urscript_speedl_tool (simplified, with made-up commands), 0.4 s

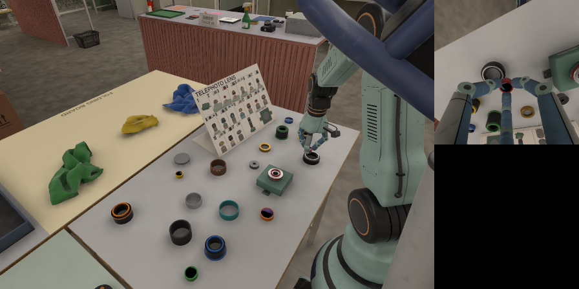R 316 620 756, 1 100 1, -100 1 -1, 20, tips 0 -19 146, 16 9 145, -15 9 145. Base. Camera 701, -2 62 79, 100 4 0

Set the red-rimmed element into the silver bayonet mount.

speedl(in_tool([0.140, 0.200, -0.013, 0.00, 0.00, -0.50]), a=5)
rq_move(245)
set_thumb([0.000, 0.000, 0.000])
set_index([0.000, 0.000, 0.000])
set_middle([0.000, 0.000, 0.000])
set_base([0.000, 0.000, 0.000])
